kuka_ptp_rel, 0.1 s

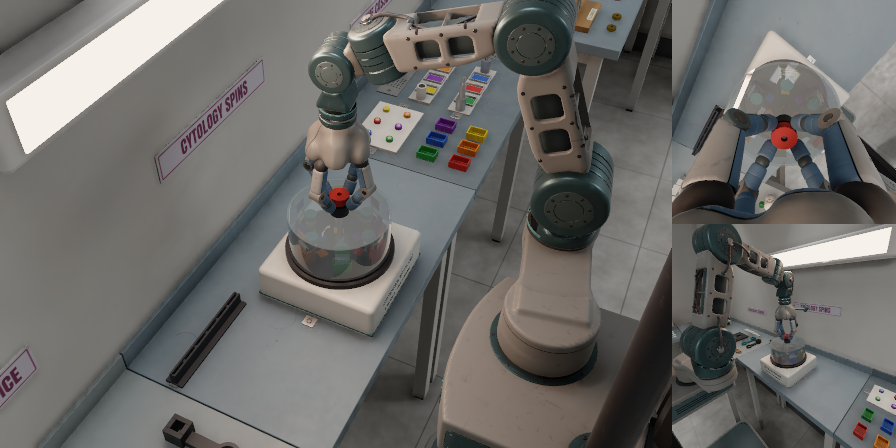R joints 79 -88 14 104 1 63 -162, 453 -110 208, 0 0 -100, -99 17 0, 32, tips 0 -25 158, 26 0 158, 0 26 158, -26 0 158. Torso joints 593. Base. Camera 25 736 1055, 33 -64 -69, -89 -45 -1

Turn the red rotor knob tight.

PTP_REL {A1 -0.11, A2 0.07, A3 -0.09, A4 0.12, A5 -0.02, A6 -0.03, A7 3.07}
GRIP(26.1)
SET_middle({middle_x 0.0, middle_y 0.9, middle_z -0.3})
SET_ring({ring_x 2.0, ring_y 0.0, ring_z -0.2})
